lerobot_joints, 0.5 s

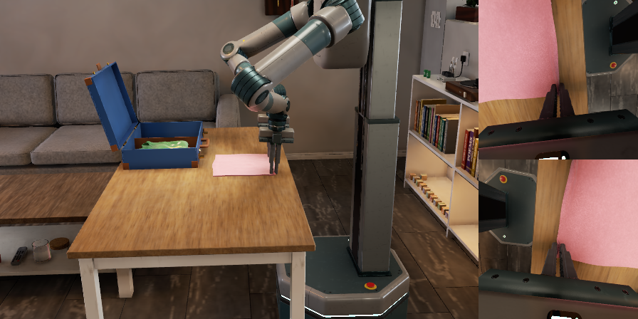R joints 65 15 -128 124 40 -74 36, 300 -55 15, 7 1 -100, 100 1 7, 8. L joints 62 33 -125 130 33 -74 25, 305 152 15, 7 -1 -100, -100 0 -7, 7. Torso joints 816. Base. Camera 441 2065 701, 0 -95 -32, -100 1 -2
{"right_j1.pos": 65.4, "right_j2.pos": 15.0, "right_j3.pos": -127.8, "right_j4.pos": 124.5, "right_j5.pos": 39.6, "right_j6.pos": -74.3, "right_j7.pos": 36.1, "right_grip.pos": 6, "left_j1.pos": 62.0, "left_j2.pos": 32.6, "left_j3.pos": -125.2, "left_j4.pos": 129.8, "left_j5.pos": 32.9, "left_j6.pos": -74.2, "left_j7.pos": 25.2, "left_grip.pos": 5, "t1.pos": 815.7, "forward.pos": 0.0, "left.pos": 0.0, "turn_left.pos": 0.0}

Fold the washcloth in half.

{"right_j1.pos": 65.7, "right_j2.pos": 15.3, "right_j3.pos": -127.8, "right_j4.pos": 123.8, "right_j5.pos": 39.9, "right_j6.pos": -73.6, "right_j7.pos": 35.4, "right_grip.pos": 4, "left_j1.pos": 62.2, "left_j2.pos": 32.4, "left_j3.pos": -125.2, "left_j4.pos": 129.0, "left_j5.pos": 33.6, "left_j6.pos": -74.1, "left_j7.pos": 24.7, "left_grip.pos": 3, "t1.pos": 815.1, "forward.pos": -0.1, "left.pos": 0.2, "turn_left.pos": 0.0}
